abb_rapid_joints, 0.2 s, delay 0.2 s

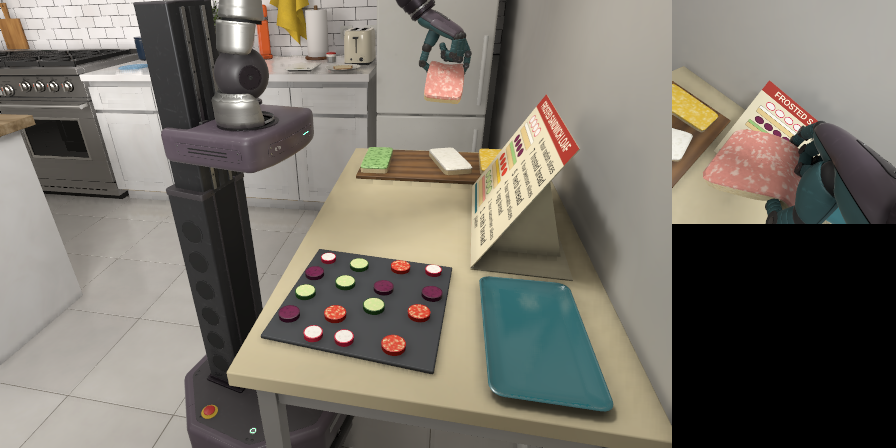R joints -55 8 -14 110 -29 32 50, 432 283 335, 0 0 -100, 98 22 0, 40, tips 16 11 115, 16 87 122, 6 44 72, -10 40 64, -21 39 58. Torso joints 767. Base. Camera 683 -800 522, -40 78 -47, 90 44 -4
MoveAbsJ [-55.5,8.3,-14.3,110.2,-29.1,32.0,50.4], vmax, fine, tool0;
g_MoveTo 39.8;
Set_thumb [15.6,10.5,114.9];
Set_index [15.6,87.1,122.2];
Set_middle [6.1,43.6,72.3];
Set_ring [-9.6,40.1,64.2];
Set_little [-21.5,38.9,57.9];
Set_torso [767.1];
Set_base [0.0,0.0,0.0];

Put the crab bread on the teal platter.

MoveAbsJ [-37.7,8.1,-15.0,110.6,-10.3,25.5,19.0], vmax, fine, tool0;
g_MoveTo 38.8;
Set_thumb [15.4,11.1,114.8];
Set_index [15.6,86.0,122.2];
Set_middle [6.1,43.6,72.2];
Set_ring [-9.6,40.2,64.1];
Set_little [-21.3,38.9,57.8];
Set_base [-0.1,-0.2,0.0];
